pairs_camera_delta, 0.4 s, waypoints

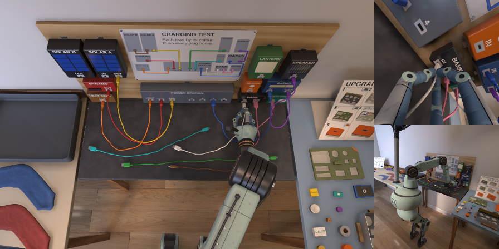R 250 -57 1144, 7 -85 53, 88 -20 -43, 2, tips 0 -10 146, 7 3 145, -8 5 146. Base. Camera 1877, 1 -35 -94

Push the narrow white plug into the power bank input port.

position x=+2 y=-5 z=+4 rotation rx=+0.0 ry=+0.1 rz=+0.1 grip=-2 thumb thumb_x=+0 thumb_y=+6 thumb_z=-3 index index_x=-5 index_y=-3 index_z=-3 middle middle_x=+8 middle_y=-5 middle_z=-5
